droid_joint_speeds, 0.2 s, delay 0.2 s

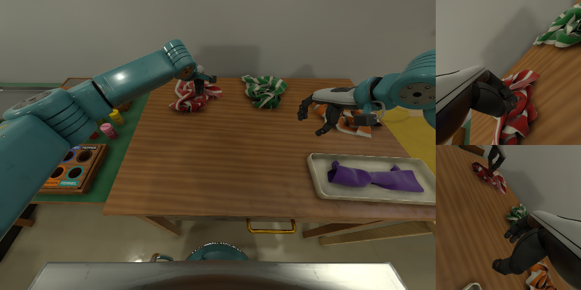R joints 52 64 -33 126 65 -77 25, 477 -265 953, 0 0 -100, 91 41 0, 49, tips 15 15 124, 21 79 126, 4 79 125. L joints 85 16 -76 70 40 -65 52, 689 71 902, 10 -1 -99, -99 9 -10, 0, tips 14 -44 123, 22 -52 126, 4 -49 125. Torso joints 248. Base. Head 0 55. Camera 165 0 1291, 57 0 -82, 0 -100 0

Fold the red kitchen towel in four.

[0.00, 0.00, 0.00, 0.00, 0.00, 0.00, 0.00, 0.49, 0.000, 0.000, 0.000, 0.000, 0.000, 0.000, 0.000, 0.000, 0.000, -0.01, -0.01, 0.03, 0.07, 0.08, -0.27, 0.13, 0.67, -0.001, 0.084, 0.003, 0.004, -0.075, 0.001, 0.000, -0.081, 0.008, 0.000, 0.000, 0.000, 0.00, 0.00, 0.00]
